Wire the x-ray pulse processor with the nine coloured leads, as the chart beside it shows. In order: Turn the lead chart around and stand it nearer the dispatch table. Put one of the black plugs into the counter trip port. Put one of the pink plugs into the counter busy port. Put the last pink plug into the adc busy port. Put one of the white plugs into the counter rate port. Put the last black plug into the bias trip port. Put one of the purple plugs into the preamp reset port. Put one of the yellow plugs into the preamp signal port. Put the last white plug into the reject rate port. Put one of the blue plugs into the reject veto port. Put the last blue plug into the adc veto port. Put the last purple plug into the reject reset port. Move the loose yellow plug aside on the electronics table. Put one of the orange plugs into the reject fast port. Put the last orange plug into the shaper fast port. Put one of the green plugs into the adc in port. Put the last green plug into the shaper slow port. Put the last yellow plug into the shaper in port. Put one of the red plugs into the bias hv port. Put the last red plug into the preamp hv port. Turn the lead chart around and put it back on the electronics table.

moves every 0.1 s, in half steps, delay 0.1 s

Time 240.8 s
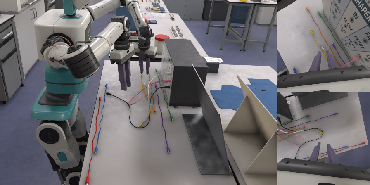C529 R492636498513599495462500407029e461580431 L514662598511596525592499462023e481567644

L500466500500558502500e477486531
L500466500500560500500
L500466500500560500500
L500466500500558502500
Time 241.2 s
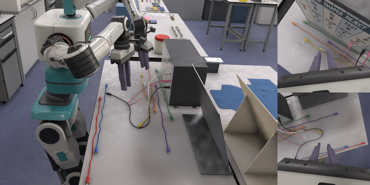C529 R492636498513599495462500407029e461580431 L514654598521596517566499424023e475564651

L498470500500558502500
L496472498500560502500e472500535
L488482491500560500500
L481490485500560500500
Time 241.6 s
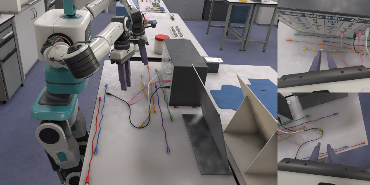C529 R492636498513599495462500407029e461580431 L514648598525597506526500403023e469564660

L475496483502558502500
L473500481502558502500
L471502481500560502500e487512521
L471500481500560502500e487512519
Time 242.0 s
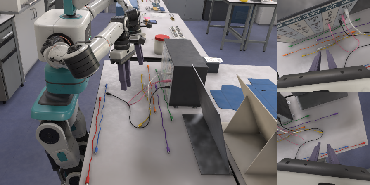C529 R492636498513599495462500407029e461580431 L508647594525597495480500402023e466567665

L473500481500560500500e489514518
L473502481500560500500e493514514
L471500481500558502500
L471500481500558502500
